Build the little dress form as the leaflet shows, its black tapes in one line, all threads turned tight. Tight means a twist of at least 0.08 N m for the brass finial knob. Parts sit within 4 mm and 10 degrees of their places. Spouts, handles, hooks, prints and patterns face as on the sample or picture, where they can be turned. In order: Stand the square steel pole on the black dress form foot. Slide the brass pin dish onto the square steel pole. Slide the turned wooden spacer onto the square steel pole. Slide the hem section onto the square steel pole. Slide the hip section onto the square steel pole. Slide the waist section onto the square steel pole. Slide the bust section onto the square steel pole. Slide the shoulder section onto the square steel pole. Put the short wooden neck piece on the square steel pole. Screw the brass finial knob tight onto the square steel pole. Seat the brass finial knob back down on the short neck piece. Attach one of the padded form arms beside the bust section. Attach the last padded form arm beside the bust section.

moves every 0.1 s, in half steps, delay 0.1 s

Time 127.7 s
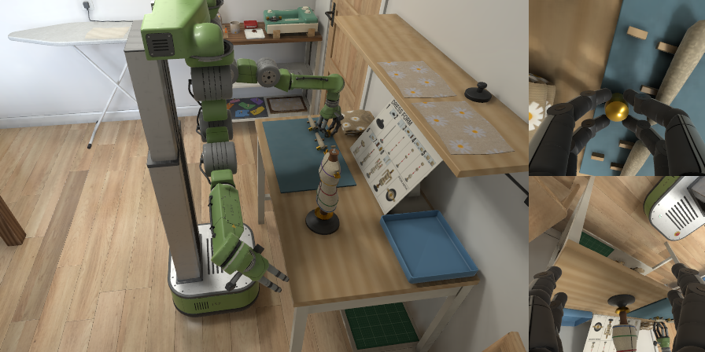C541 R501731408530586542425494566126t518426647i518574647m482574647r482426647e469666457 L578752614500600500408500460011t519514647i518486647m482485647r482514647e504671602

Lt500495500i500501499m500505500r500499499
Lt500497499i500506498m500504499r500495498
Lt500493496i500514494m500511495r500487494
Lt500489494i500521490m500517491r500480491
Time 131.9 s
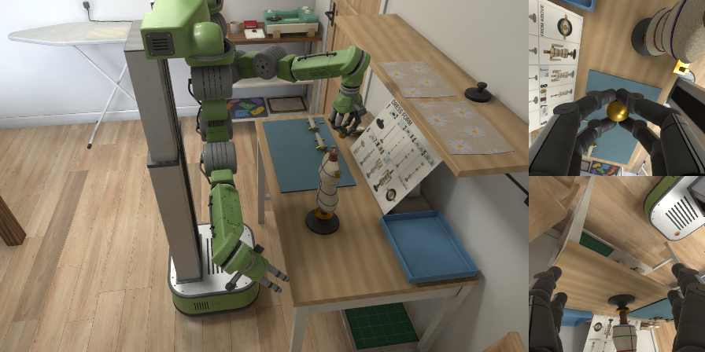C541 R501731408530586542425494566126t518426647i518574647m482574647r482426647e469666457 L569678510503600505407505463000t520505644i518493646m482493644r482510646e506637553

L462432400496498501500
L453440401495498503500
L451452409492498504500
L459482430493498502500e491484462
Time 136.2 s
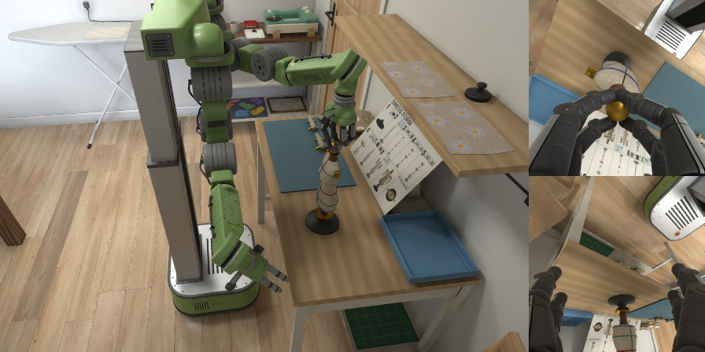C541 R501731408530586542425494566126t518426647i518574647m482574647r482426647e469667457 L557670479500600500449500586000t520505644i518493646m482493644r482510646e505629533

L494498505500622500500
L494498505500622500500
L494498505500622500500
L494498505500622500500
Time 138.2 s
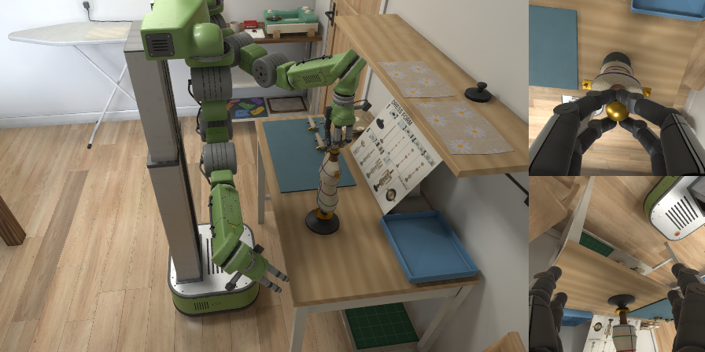C541 R501731408530586542425494566126t518426647i518574647m482574647r482426647e469667457 L557670480500600500523500403000t520505644i518493646m482493644r482510646e506634532

Lt499492496
Lt499497498i500511494m500508496r500486494
Lt499508501i500497498m500496500r500500498
Lt499515502i500488500m500487502r500509500
Lt499516502i500486500m500486502r500511500
Lt499513502i500486502m500486503r500511501
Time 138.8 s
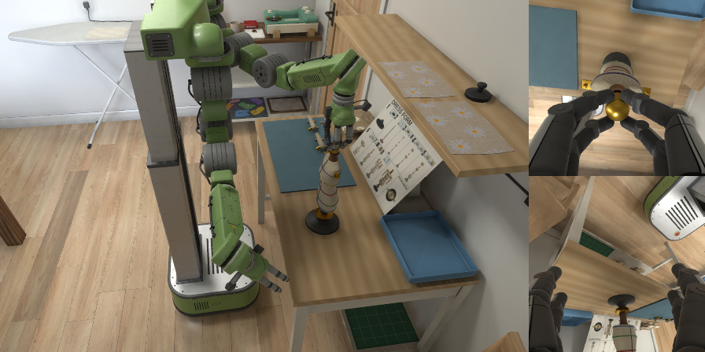C541 R501731408530586542425494566126t518426647i518574647m482574647r482426647e469667457 L557670480500600500523500403011t519515646i518487645m482487645r482514646e506634532

Lt499504501i500493501m500494501r500506501
Li500498500m500499500r500501500
L494498505500492500500t500498500i500501500m500501500
L494498505500452500500
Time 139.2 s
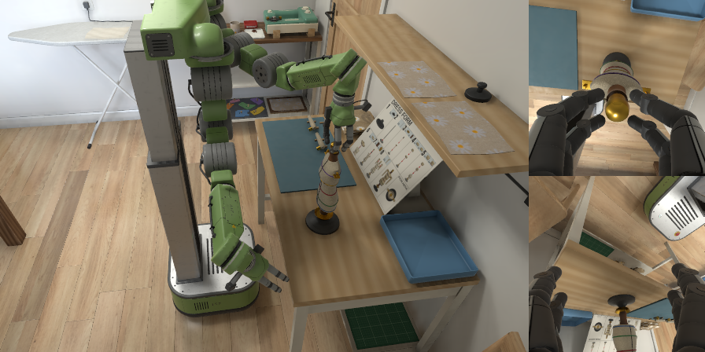C541 R501731408530586542425494566126t518426647i518574647m482574647r482426647e469667457 L557670480500600500523500403028t518522647i518478646m482478646r482522647e506634532

L496498505500406500500
L496498505500382500500i500501500
L494500505500378500500
L494498505500378500500
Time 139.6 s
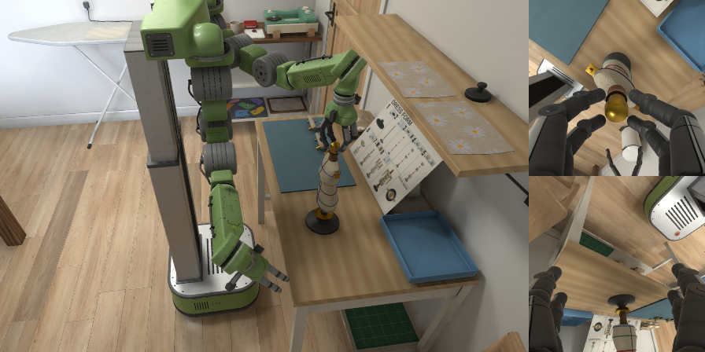C541 R501731408530586542425494566126t518426647i518574647m482574647r482426647e469667457 L557670480500600500578500438026t519521647i518479646m482479647r482521646e506633533

L494498505500376500500
L495498503500376500500
L495500503500376500500
L495498503500378500500
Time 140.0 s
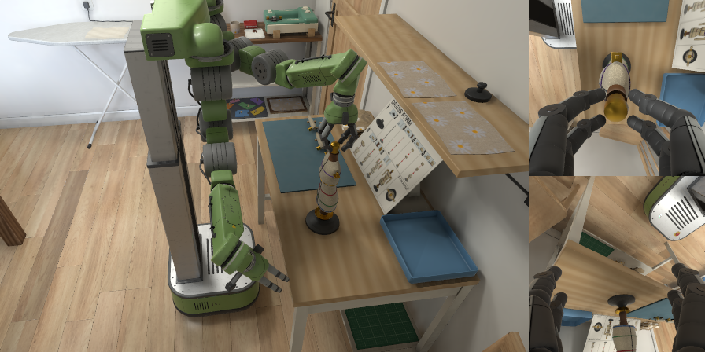C541 R501731408530586542425494566126t518426647i518574647m482574647r482426647e469667457 L557670479500600500597500522026t519521647i518479646m482479647r482521646e506632533

L494498505500378500500
L494496505500378500500
L495498503498378499500
L495498503498376499500
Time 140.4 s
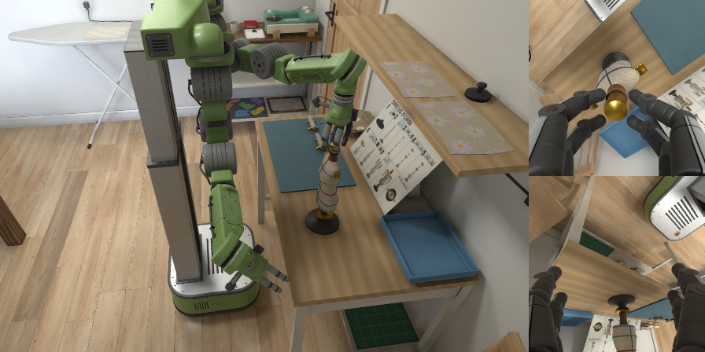C541 R501731408530586542425494566126t518426647i518574647m482574647r482426647e469667457 L557670480500600500544500590026t519521647i518479646m482479647r482521646e505627534

L497498503500376500500
L497498503500378500500
L497498503500378500500
L495498503500378500500
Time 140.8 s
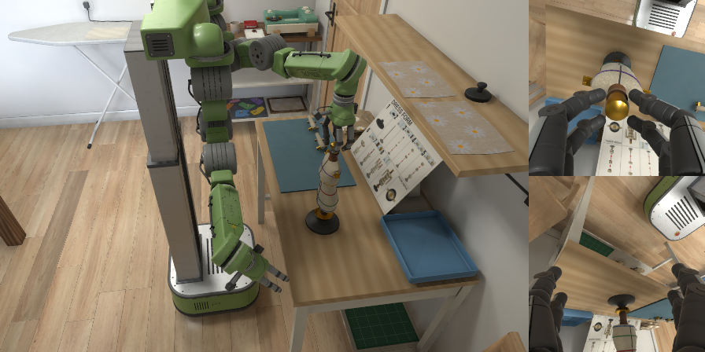C541 R501731408530586542425494566126t518426647i518574647m482574647r482426647e469667457 L557670480500600500458500591026t519521647i518479646m482479647r482521646e504620535

L495496503500378500500t500498500i500502500m500502500r500498500
L494498505498378499500t500496499i500505499m500505499r500495499
L497498503499378497500t500498500i500502500m500502500r500498500
L497500503500378500500t500495500i500504500m500505500r500496500
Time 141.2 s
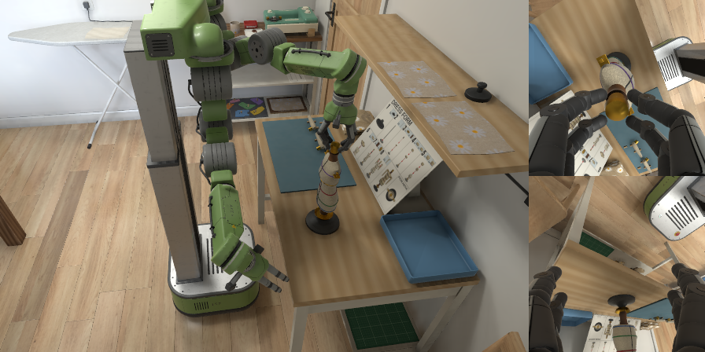C541 R501731408530586542425494566126t518426647i518574647m482574647r482426647e469667457 L557670479500600500403500524020t519519646i518482646m482481646r482519646e503615536

L495498503500384500500i500504500m500504500r500496500
L495500503500426500500t500495500i500504500m500505500r500496500
L495498503498480499500t500495500i500504500m500505500r500496500
L497498503500544500500t500495500i500504500m500505500r500496500
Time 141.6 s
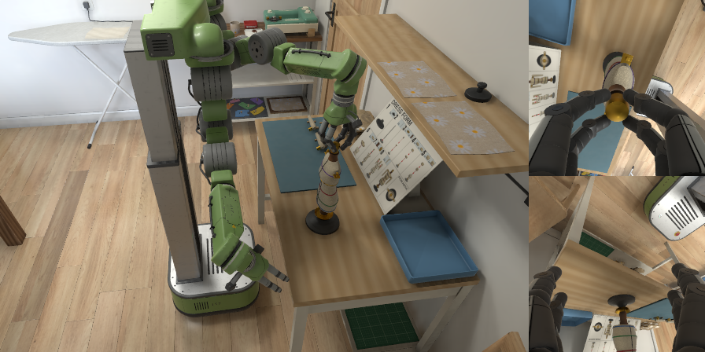C541 R501731408530586542425494566126t518426647i518574647m482574647r482426647e469667457 L557670479500600500408500460012t519514646i518485646m482485647r482515646e503615535

L496498505500594500500t500495500i500504500m500501500r500496500
L496498505500618500500t500499500i500501500m500501500r500499500
L496500505500624500500t500495497i500507497m500508496r500493497
L497500503501624498500t500490495i500514494m500516493r500486494
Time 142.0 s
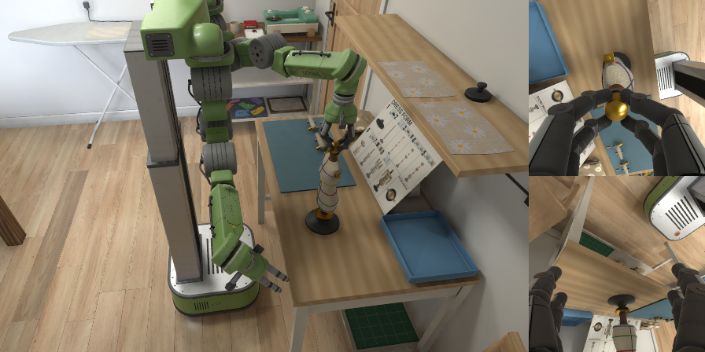C541 R501731408530586542425494566126t518426647i518574647m482574647r482426647e469667457 L557669479500600500403500525007t519511647i518487647m482487647r482513647e504619535

L495500503500624500500t500487493i500519491m500520490r500481491
L495498503500622500500t499487495i500518492m500519492
L496498505500622500500t499489495
L496500505500624500500m500515493
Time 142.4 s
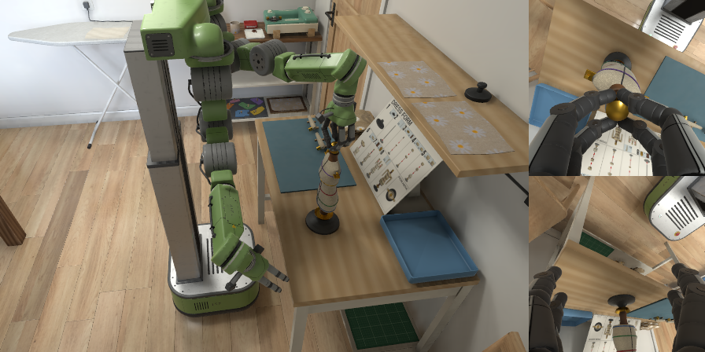C541 R501731408530586542425494566126t518426647i518574647m482574647r482426647e469667457 L557670479500600500459500591000t520507645i518491645m482494644r482509645e504624534

L494500505500624500500
L494500505500622500500
L494500505500622500500
L497500503501622498500
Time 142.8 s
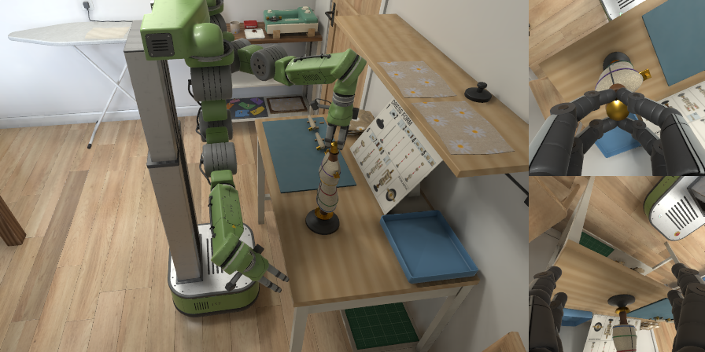C541 R501731408530586542425494566126t518426647i518574647m482574647r482426647e469667457 L557670479500600500545500589000t520506645i518491645m482495644r482508644e505628534

L497500503501622498500e501504496
L495500503500624500500
L494500505500624500500e501500498
L496500505500622500500
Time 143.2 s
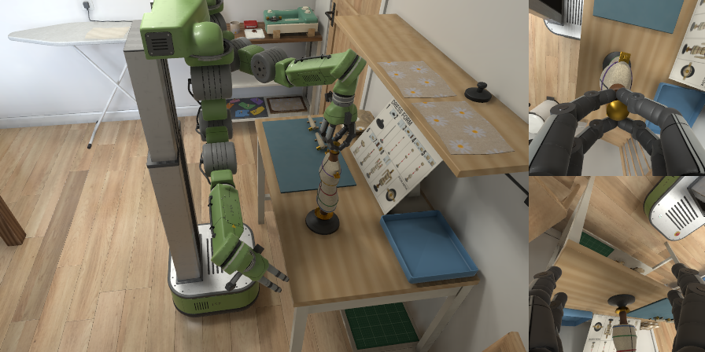C541 R501731408530586542425494566126t518426647i518574647m482574647r482426647e469666457 L557670479500600500598500521000t520506645i518491645m482495644r482508644e505630533

Re501502496 L497500503500622500500e500496500
L497500503500624500500
L497500503501624498500
L497500503500622500500
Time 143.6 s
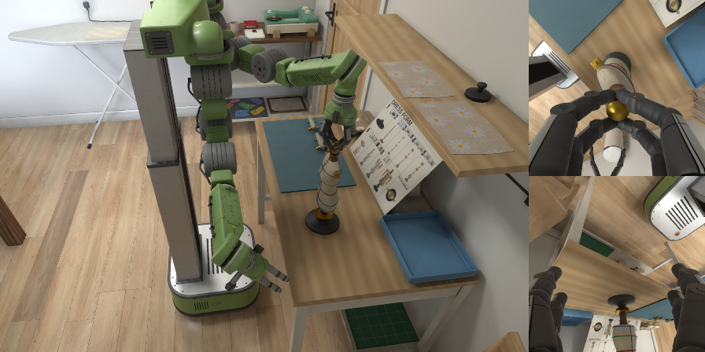C541 R501731408530586542425494566126t518426647i518574647m482574647r482426647e469667457 L557670479500600500578500437000t520506645i518491645m482495644r482508644e506630533

L495500503500614500500
L494500505498574499500
L494500505498528499500
hold
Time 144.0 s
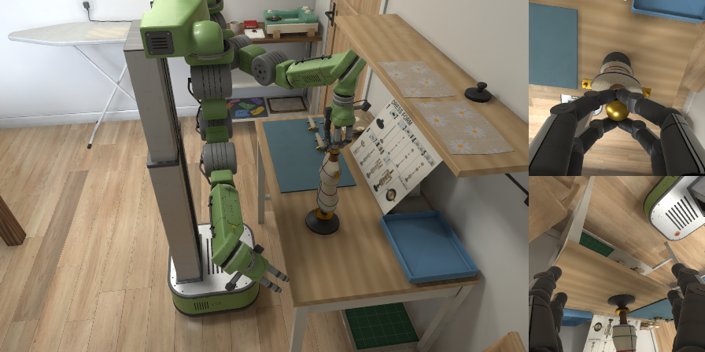C541 R501731408530586542425494566126t518426647i518574647m482574647r482426647e469667457 L557670479500600500523500403000t520506645i518491645m482495644r482508644e506632533

L497500503500500500500
hold
hold
hold
